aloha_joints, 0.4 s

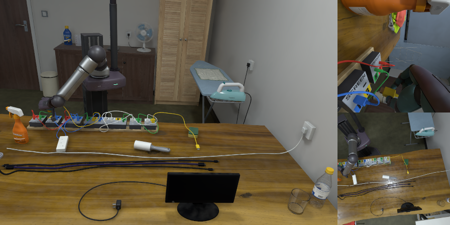R joints 17 68 -41 98 -22 56 68, 164 -368 891, -75 32 -58, -42 -91 4, 7, tips 16 32 124, 15 62 125, 7 45 62, -10 43 55, -22 42 51. Torso joints 735. Base. Camera 1828 -489 1647, -77 48 -43, 50 87 7
[0.294, 1.186, -0.709, 1.709, -0.381, 0.977, 1.178, 0.07, 0.016, 0.032, 0.124, 0.015, 0.062, 0.125, 0.007, 0.045, 0.062, -0.010, 0.043, 0.055, -0.022, 0.042, 0.051, 0.735, 0.000, 0.000, 0.000]

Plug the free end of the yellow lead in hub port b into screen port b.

[0.363, 1.296, -0.669, 1.632, -0.361, 0.976, 1.158, 0.00, 0.017, 0.053, 0.117, 0.019, 0.040, 0.117, 0.007, 0.045, 0.062, -0.010, 0.043, 0.055, -0.021, 0.041, 0.051, 0.735, 0.000, 0.000, 0.000]
